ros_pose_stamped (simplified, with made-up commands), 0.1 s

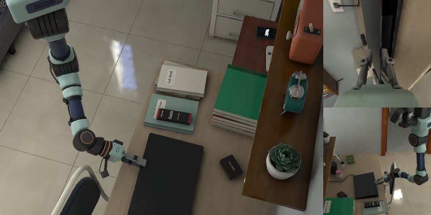R 132 -321 800, 70 -55 -46, -36 28 -89, 25. Base. Camera -66 -994 2418, 20 46 -86, 91 -42 -1
pose: {position: {x: 0.1319, y: -0.3212, z: 0.7996}, orientation: {x: -0.375, y: 0.767, z: -0.469, w: 0.227}}
gripper: {position: 0.0249}
base: {forward: 0.0000, left: 0.0000, turn_left: 0.000}

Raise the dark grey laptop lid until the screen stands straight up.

pose: {position: {x: 0.1339, y: -0.3234, z: 0.8146}, orientation: {x: -0.370, y: 0.761, z: -0.479, w: 0.234}}
gripper: {position: 0.0244}
base: {forward: -0.0002, left: -0.0002, turn_left: 0.000}
